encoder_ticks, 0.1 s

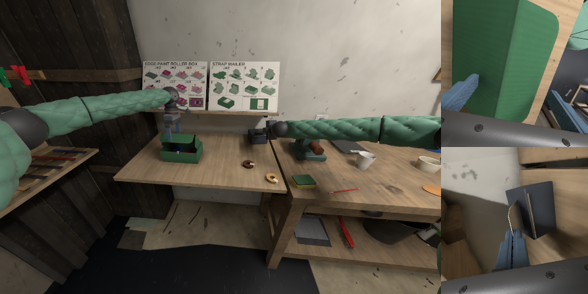R joints 106 58 -119 101 -154 39 -4, 968 -418 137, 90 -3 -44, -44 2 -90, 0. L joints 100 28 -98 76 104 -97 -57, 906 136 169, -16 4 -99, -96 24 17, 109. Torso joints 638. Base. Head -8 31. Camera 154 -15 540, 84 -12 -52, -14 -99 0
3256,2710,689,3192,291,2496,1999,0,3181,2371,938,2908,3228,945,1396,109,638,0,0,2048,1956,2400

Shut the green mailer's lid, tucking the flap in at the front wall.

3255,2709,689,3189,291,2494,1999,2,3162,2310,930,2793,3260,867,1347,109,638,0,0,2047,1958,2400
